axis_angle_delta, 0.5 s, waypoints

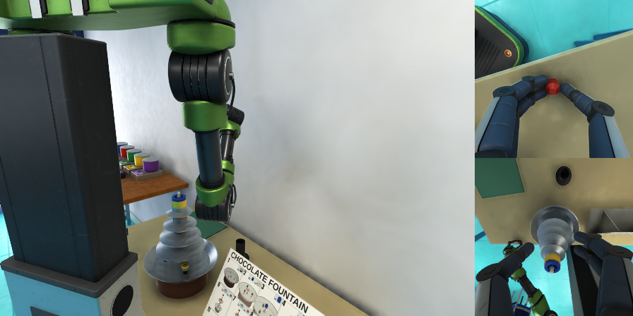R 463 -85 470, -7 9 -99, -46 -89 -5, 60, tips 0 -39 145, 12 38 147, -12 38 147. L 382 347 19, 0 0 -100, 81 59 0, 18, tips 0 18 146, 12 -18 147, -12 -17 147. Base. Camera -474 -473 810, 92 28 -28, 29 -96 2

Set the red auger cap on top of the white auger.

right position: 0.0 0.0 0.0; gripper: 6.0; thumb: 0.0 0.0 0.0; index: 0.0 0.0 0.0; middle: 0.0 -0.1 0.0
left position: 0.0 0.0 0.2; gripper: 0.0; thumb: 0.0 -0.9 -0.3; index: 0.0 0.7 -0.2; middle: 0.0 0.8 -0.2
base: 0.0 0.0 0.0
